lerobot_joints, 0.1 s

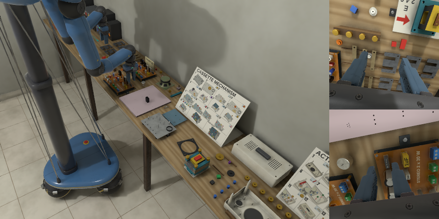R joints -25 7 84 0 -91 -66, 439 -48 65, 0 0 -100, -100 -2 0, 30. L joints 23 8 103 0 -111 -23, 446 369 181, 0 0 -100, 0 100 0, 60. Torso joints 845. Base. Camera -253 -1360 1068, 46 60 -65, 82 -58 4
{"right_j1.pos": -24.9, "right_j2.pos": 6.5, "right_j3.pos": 84.3, "right_j4.pos": 0.1, "right_j5.pos": -90.9, "right_j6.pos": -66.0, "right_grip.pos": 31, "left_j1.pos": 22.8, "left_j2.pos": 8.1, "left_j3.pos": 103.1, "left_j4.pos": 0.0, "left_j5.pos": -111.5, "left_j6.pos": -23.0, "left_grip.pos": 63, "t1.pos": 845.0, "forward.pos": 0.0, "left.pos": 0.0, "turn_left.pos": 0.0}

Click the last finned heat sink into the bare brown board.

{"right_j1.pos": -17.2, "right_j2.pos": 3.5, "right_j3.pos": 87.9, "right_j4.pos": -0.2, "right_j5.pos": -91.5, "right_j6.pos": -73.7, "right_grip.pos": 31, "left_j1.pos": 22.7, "left_j2.pos": 8.1, "left_j3.pos": 103.1, "left_j4.pos": -0.1, "left_j5.pos": -111.4, "left_j6.pos": -22.9, "left_grip.pos": 63, "t1.pos": 845.0, "forward.pos": -0.1, "left.pos": 0.1, "turn_left.pos": 0.0}
